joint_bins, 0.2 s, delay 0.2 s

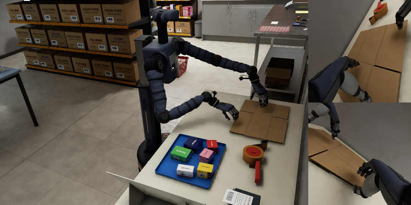R joints 18 27 -39 110 -15 -65 54, 576 -152 814, 42 -3 -91, 90 -7 42, 36, tips 15 22 124, 21 72 125, 4 72 125, -12 73 122, -27 75 109. L joints 64 15 -59 53 66 -57 -17, 702 70 831, -1 1 -100, -71 70 2, 96, tips 15 12 123, 20 -102 126, 4 -106 125, -13 -107 122, -27 -101 104. Torso joints 663. Base. Camera 777 -1628 1786, -40 77 -49, 91 41 -9

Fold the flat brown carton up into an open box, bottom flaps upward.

127 127 128 123 126 133 129 95 128 128 128 128 128 128 128 128 128 128 128 128 128 128 128 125 126 128 122 128 133 123 255 128 128 128 128 128 128 128 128 128 128 128 128 128 128 128 128 128 128 128
